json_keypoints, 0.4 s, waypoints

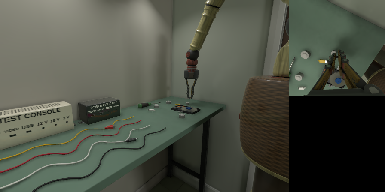R 542 -131 889, 1 0 -100, -89 -45 -1, 8. Camera 53 771 1083, 72 -67 -19, -69 -73 -2
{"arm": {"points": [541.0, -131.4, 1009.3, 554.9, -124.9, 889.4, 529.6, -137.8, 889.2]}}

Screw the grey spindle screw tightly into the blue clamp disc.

{"arm": {"points": [501.1, -45.5, 1015.9, 510.0, -33.4, 896.0, 494.9, -57.3, 895.8]}}
